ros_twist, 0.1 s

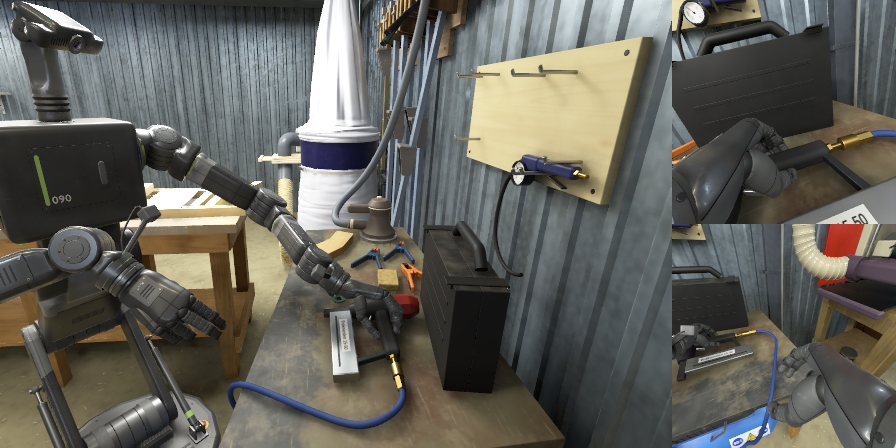R 528 25 155, 3 58 -82, 100 0 3, 44, tips 15 17 124, 23 76 125, 7 77 126, -10 40 66, -21 39 60. L 686 352 30, 55 -14 -82, -68 -65 -35, 27, tips 16 -30 124, 18 -72 125, 4 -71 125, -12 -70 122, -25 -72 109. Camera 1042 -242 522, -61 72 -33, 76 64 0

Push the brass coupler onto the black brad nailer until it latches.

right_twist: {linear: {x: 0.001, y: 0.004, z: 0.000}, angular: {x: 0.00, y: 0.00, z: 0.00}}
right_gripper: {position: 0.044}
right_thumb: {thumb_x: 0.000, thumb_y: 0.000, thumb_z: 0.000}
right_index: {index_x: 0.000, index_y: 0.000, index_z: 0.000}
right_middle: {middle_x: 0.000, middle_y: 0.000, middle_z: 0.000}
right_ring: {ring_x: 0.000, ring_y: 0.000, ring_z: 0.000}
right_little: {little_x: 0.000, little_y: 0.000, little_z: 0.000}
left_twist: {linear: {x: 0.000, y: 0.001, z: 0.000}, angular: {x: 0.00, y: 0.00, z: 0.00}}
left_gripper: {position: 0.012}
left_thumb: {thumb_x: -0.015, thumb_y: -0.006, thumb_z: 0.005}
left_index: {index_x: 0.000, index_y: 0.000, index_z: 0.000}
left_middle: {middle_x: 0.000, middle_y: 0.000, middle_z: 0.000}
left_ring: {ring_x: 0.000, ring_y: 0.000, ring_z: 0.000}
left_little: {little_x: 0.000, little_y: 0.000, little_z: 0.000}
